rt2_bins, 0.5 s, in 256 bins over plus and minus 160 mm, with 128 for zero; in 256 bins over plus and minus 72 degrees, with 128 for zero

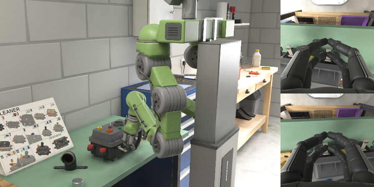R 271 -73 880, 21 14 -97, -4 99 13, 0, tips 19 -6 147, 18 7 147, -18 7 147, -18 -5 147. L 270 78 880, 20 -15 -97, 3 99 -14, 0, tips 18 7 146, 18 -5 147, -18 -6 147, -18 6 146. Base. Camera -584 1255 1480, 55 -80 -23, -82 -57 1

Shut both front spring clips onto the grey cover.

0 141 128 94 128 128 127 255 128 128 128 128 129 128 128 129 128 128 128 128 140 129 94 128 128 128 255 128 129 128 128 127 128 128 128 128 128 130 128 128 128 128
